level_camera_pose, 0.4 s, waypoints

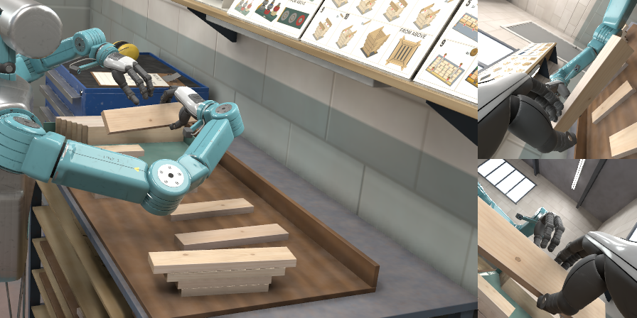R -133 483 1832, -50 62 61, -39 -79 48, 51, tips 14 14 124, 21 80 125, 4 81 125. L -214 455 1873, 56 81 -14, -55 50 67, 40, tips 15 -19 125, 21 -74 125, 4 -75 125. Base. Camera 696, 3 31 95, 100 -10 0
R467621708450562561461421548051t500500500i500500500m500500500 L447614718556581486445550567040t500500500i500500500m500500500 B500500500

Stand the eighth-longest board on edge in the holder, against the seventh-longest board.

R467621708450562561461421548036t503539488i499473494m500484496 L450609709562575477450561562040i500500499
